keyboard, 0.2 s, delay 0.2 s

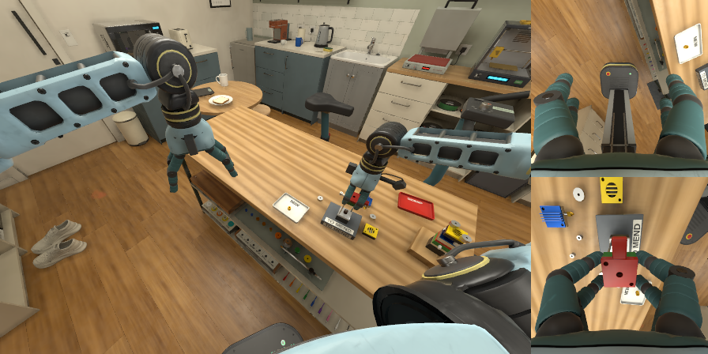R 280 461 357, 0 100 1, -56 1 -83, 37, tips 18 -26 131, 19 27 131, -19 27 131, -19 -26 131. L -143 293 297, 0 100 0, 94 0 35, 112, tips 19 66 131, 19 -66 131, -19 -66 131, -19 66 131. Base. Camera 605, 0 71 70, 100 0 0

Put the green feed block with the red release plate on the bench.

R> d28 f5 x15
